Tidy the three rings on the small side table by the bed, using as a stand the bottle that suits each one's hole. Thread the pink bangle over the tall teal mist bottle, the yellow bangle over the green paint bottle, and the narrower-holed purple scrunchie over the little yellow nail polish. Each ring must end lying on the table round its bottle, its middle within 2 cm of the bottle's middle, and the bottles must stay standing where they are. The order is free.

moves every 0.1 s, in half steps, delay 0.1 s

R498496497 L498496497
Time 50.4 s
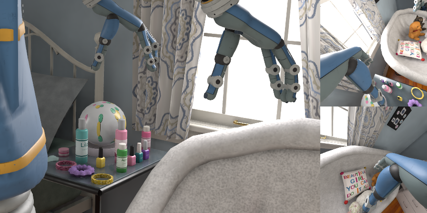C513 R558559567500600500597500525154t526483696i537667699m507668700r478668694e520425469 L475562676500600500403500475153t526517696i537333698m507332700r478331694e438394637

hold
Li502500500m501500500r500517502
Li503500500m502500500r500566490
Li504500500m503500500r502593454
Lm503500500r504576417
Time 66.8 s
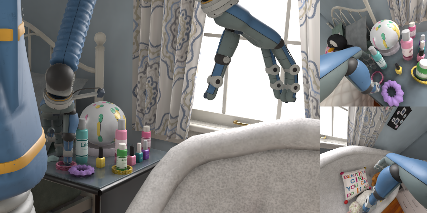C513 R558559567500600500597500525154t526483696i537667699m507668700r478668694e520425469 L430635663503600501531500405065t526471698i542380700m511379700r481436606e442474674

L499498498
hold
hold
L499504498502500499500
L498510497
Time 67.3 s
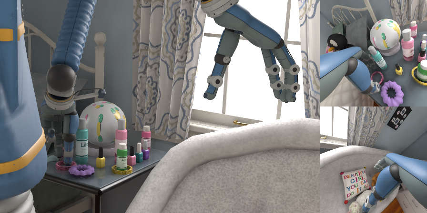C513 R558559567500600500597500525154t526483696i537667699m507668700r478668694e520425469 L430636663503600501533500406065t526471698i542380700m511379700r481436606e442474674

L498516497
L499518496
L500516497
L498514497
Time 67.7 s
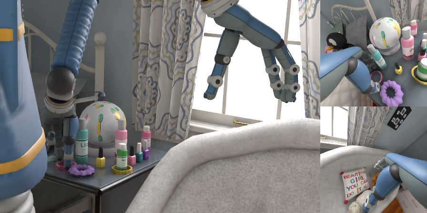C513 R558559567500600500597500525154t526483696i537667699m507668700r478668694e520425469 L430639663504600501533500406065t526471698i542380700m511379700r481436606e443477673

L499510498
L499506498
hold
L498502497500500500500
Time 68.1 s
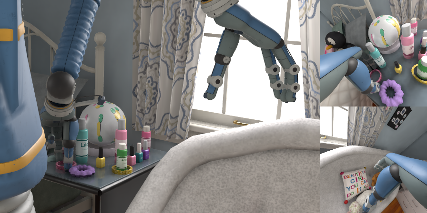C513 R558559567500600500597500525154t526483696i537667699m507668700r478668694e520425469 L430641663503600502533501406065t526471698i542380700m511380699r481436606e444480672

Lt500496500i500505500m500504500
Lt500489500i500512500m500511500
Lt500497500i500502500m500501500r500500499
L499504498t500494499i499501499m500499500r500500495
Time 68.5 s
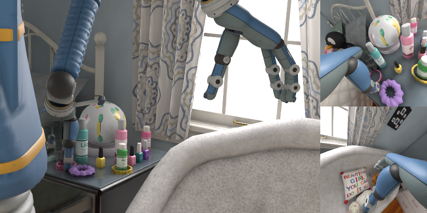C513 R558559567500600500597500525154t526483696i537667699m507668700r478668694e520425469 L430641663503600502533500406059t527470698i542385701m512385700r481436606e444479672

Lt500493499
Lt500492499i500504499m500502500r500500495
Lr500500495
Lr500499495
